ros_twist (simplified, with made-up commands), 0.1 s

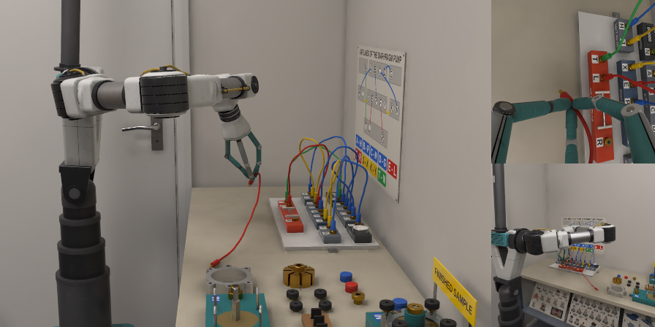R 518 -86 145, 32 30 -90, 84 -54 12, 3, tips 0 -10 198, 6 2 200, -7 1 199. Base. Camera 351 -1933 583, 8 97 -21, 100 -8 0

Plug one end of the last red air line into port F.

twist: {linear: {x: 0.110, y: -0.080, z: 0.073}, angular: {x: -0.81, y: -0.49, z: 0.70}}
gripper: {position: 0.000}
thumb: {thumb_x: 0.000, thumb_y: 0.000, thumb_z: 0.000}
index: {index_x: 0.000, index_y: 0.000, index_z: 0.000}
middle: {middle_x: 0.000, middle_y: 0.000, middle_z: 0.000}
cmd_vel: {linear: {x: 0.000, y: 0.000}, angular: {z: 0.00}}
